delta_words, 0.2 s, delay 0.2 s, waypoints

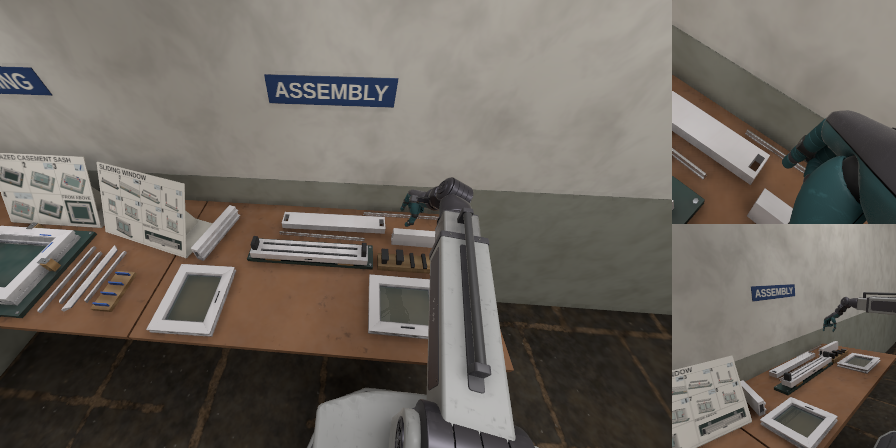R 235 646 624, -26 96 -2, -4 1 100, 35, tips 15 10 122, 15 85 123, 6 37 86, -9 31 79, -19 32 71. Base. Head 5 48. Camera 873, 0 74 67, 100 0 0

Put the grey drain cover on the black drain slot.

R left 1 down 1 away 1 close 1t500500500i500500500m500500500r500500500l501501500 B505413500
